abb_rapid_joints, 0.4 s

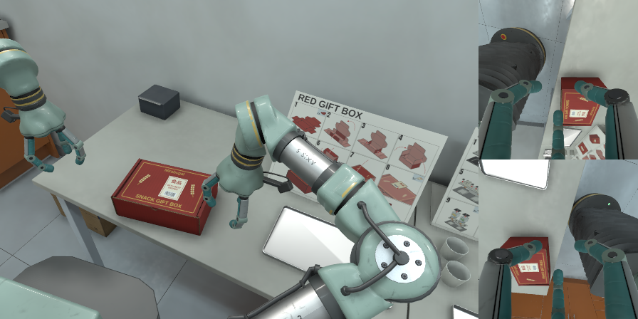R joints 128 51 -102 111 -91 109 52, 408 -218 204, -1 17 -99, -89 45 9, 59, tips 0 -38 147, 33 19 147, -32 19 147. L joints 127 48 -101 110 -92 108 59, 418 203 206, 1 -17 -99, 84 53 -9, 60, tips 0 38 147, 33 -19 146, -33 -19 146. Torso joints 189. Base. Camera -18 -334 746, 72 17 -67, 29 -96 6
T_ROB_R: MoveAbsJ [127.8,50.6,-102.2,110.7,-91.4,109.1,51.7], vmax, fine, tool0;
T_ROB_R: g_MoveTo 59.3;
T_ROB_R: Set_thumb [0.0,-37.7,146.9];
T_ROB_R: Set_index [32.7,18.7,146.8];
T_ROB_R: Set_middle [-32.5,18.9,146.5];
T_ROB_L: MoveAbsJ [126.7,48.2,-100.8,109.5,-91.9,108.1,59.4], vmax, fine, tool0;
T_ROB_L: g_MoveTo 59.8;
T_ROB_L: Set_thumb [0.0,37.8,146.6];
T_ROB_L: Set_index [32.7,-19.0,146.4];
T_ROB_L: Set_middle [-33.0,-19.0,146.3];
Set_torso [189.3];
Set_base [0.0,0.0,0.0];

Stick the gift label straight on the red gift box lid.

Stop;
